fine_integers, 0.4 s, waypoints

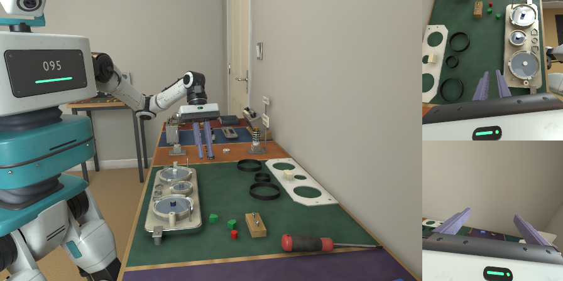R 428 -272 496, 91 41 -7, 42 -90 11, 128. L 392 311 77, 29 -39 -87, -79 -61 0, 21. Base. Camera 737 -504 395, -35 89 -29, 93 36 -3
42762,-27246,49614,-20742,-5732,-19817,12800,39207,31122,7694,25464,-12563,6601,2064,0,0,0

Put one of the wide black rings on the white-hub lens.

42754,-27259,49621,-20747,-5727,-19819,12800,43551,36596,7390,28612,-6408,7675,2064,-13,-3,2
